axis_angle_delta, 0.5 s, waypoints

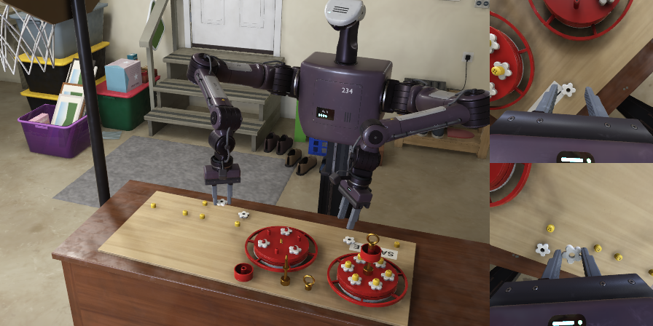R 498 -255 86, 0 0 -100, 55 -83 0, 34. L 445 137 90, 12 -14 -98, -75 -66 0, 48. Base. Camera 1754 375 954, -81 -36 -46, -41 91 1

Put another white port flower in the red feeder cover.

right position: 1.9 12.9 0.0; rotation: 0.61 0.18 -0.78 0.2; gripper: 0.0
left position: -0.8 1.8 -3.4
base: 0.0 0.0 0.0
